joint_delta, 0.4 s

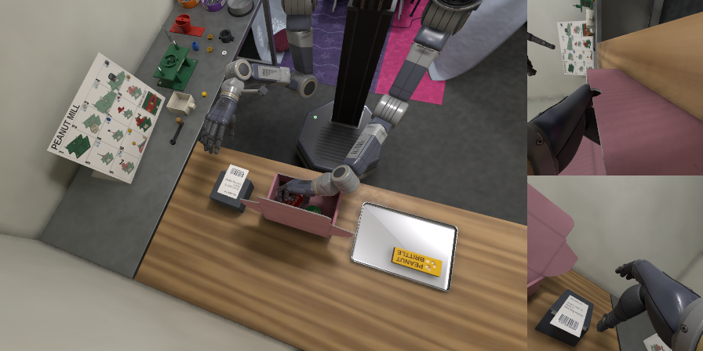R joints -11 25 45 113 28 -65 -38, 566 -321 218, 67 1 -74, 74 1 67, 96, tips 15 -12 123, 21 106 124, 4 106 125, -13 107 122, -28 104 102. L joints -17 45 1 47 48 -61 -122, 647 -84 24, 65 -25 -72, 34 94 -2, 53, tips 15 -11 124, 24 -78 125, 7 -79 125, -10 -42 56, -22 -42 51. Torso joints 552. Base. Camera 886 52 1008, -30 -25 -92, -33 93 -14

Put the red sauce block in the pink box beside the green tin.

R500500500500501500500500i500500500r500500500 L506510490579467450585512t500504500i500492500m500493500r500503503l501502505 B500500500
